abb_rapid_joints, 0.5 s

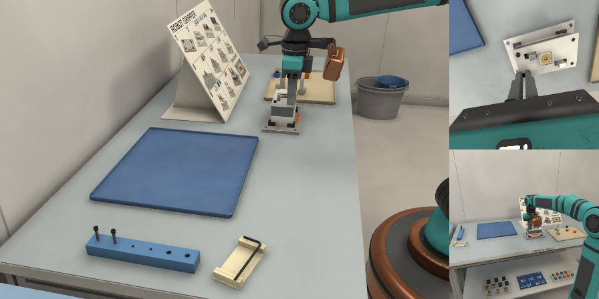R joints -24 -6 105 0 80 -168, 548 215 87, 0 1 -100, 20 -98 -1, 7. Camera 254 1189 495, 39 -78 -48, -90 -44 -2
MoveAbsJ [-23.7,-6.2,105.5,0.2,80.3,-168.0], vmax, fine, tool0;
g_MoveTo 6.9;

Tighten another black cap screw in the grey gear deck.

MoveAbsJ [-23.8,-6.2,105.5,0.0,80.2,-139.5], vmax, fine, tool0;
g_MoveTo 0.0;
